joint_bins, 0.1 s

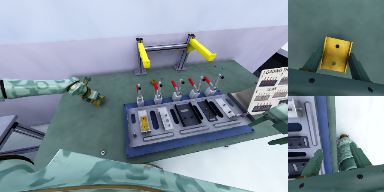R joints 83 92 -81 127 -125 105 61, 325 -414 214, -1 -1 -100, -86 -52 1, 62. L joints 87 70 -116 103 -129 48 27, 464 397 54, 34 -4 -94, -13 -99 0, 57. Torso joints 361. Base. Head 10 52. Camera 132 14 590, 61 11 -79, 17 -98 0

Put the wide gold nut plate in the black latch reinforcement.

128 128 128 128 128 128 128 143 134 129 126 143 120 137 132 110 128 128 128 128 128 128
